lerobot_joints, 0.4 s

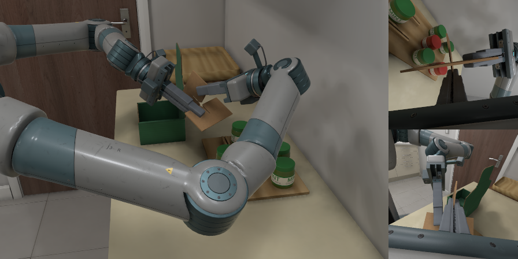R joints 67 40 -52 84 135 -84 -67, 600 -111 1070, -32 88 -34, 94 34 0, 2. L joints 82 25 -87 125 -144 53 142, 574 -131 1017, 48 -73 -49, 17 -47 87, 2. Torso joints 665. Base. Camera 144 -929 1455, 41 78 -47, 88 -47 -2
{"right_j1.pos": 66.8, "right_j2.pos": 39.8, "right_j3.pos": -52.0, "right_j4.pos": 83.7, "right_j5.pos": 135.0, "right_j6.pos": -84.0, "right_j7.pos": -66.8, "right_grip.pos": 2, "left_j1.pos": 82.0, "left_j2.pos": 25.4, "left_j3.pos": -86.7, "left_j4.pos": 125.2, "left_j5.pos": -144.4, "left_j6.pos": 52.9, "left_j7.pos": 141.9, "left_grip.pos": 2, "t1.pos": 664.6, "forward.pos": 0.0, "left.pos": 0.0, "turn_left.pos": 0.0}

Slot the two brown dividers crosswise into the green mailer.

{"right_j1.pos": 66.0, "right_j2.pos": 40.4, "right_j3.pos": -51.6, "right_j4.pos": 81.6, "right_j5.pos": 135.1, "right_j6.pos": -86.0, "right_j7.pos": -68.9, "right_grip.pos": 0, "left_j1.pos": 82.8, "left_j2.pos": 27.8, "left_j3.pos": -85.9, "left_j4.pos": 127.4, "left_j5.pos": -142.8, "left_j6.pos": 53.1, "left_j7.pos": 141.4, "left_grip.pos": 0, "t1.pos": 664.6, "forward.pos": 0.0, "left.pos": 0.1, "turn_left.pos": 0.0}
